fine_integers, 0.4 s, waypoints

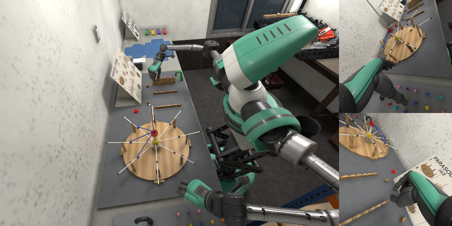R 466 -453 153, 2 12 -99, 73 68 10, 4, tips 15 33 124, 15 60 125, 6 44 74, -9 40 66, -21 39 60. L 379 349 177, 0 1 -100, -57 82 1, 96, tips 15 12 123, 21 -106 124, 4 -106 125, -12 -107 122, -28 -104 102. Base. Camera 494 516 826, -8 -68 -73, -99 14 -2
46646,-45283,15296,-12348,-28486,-1881,366,1510,3337,12437,1550,6039,12543,639,4367,7439,-943,4028,6592,-2082,3891,5974,37886,34900,17668,-9372,29975,87,9600,1513,1200,12309,2107,-10569,12422,401,-10623,12529,-1250,-10687,12155,-2811,-10442,10219,0,0,0

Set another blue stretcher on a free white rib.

38250,-59373,12710,-18803,-25435,-999,393,1502,3341,12440,1529,5975,12564,630,4369,7376,-944,4028,6591,-2060,3893,5989,37879,34919,17662,-9372,29971,94,9600,1513,1200,12309,2106,-10569,12422,401,-10623,12529,-1250,-10688,12155,-2811,-10442,10219,-1,4,1
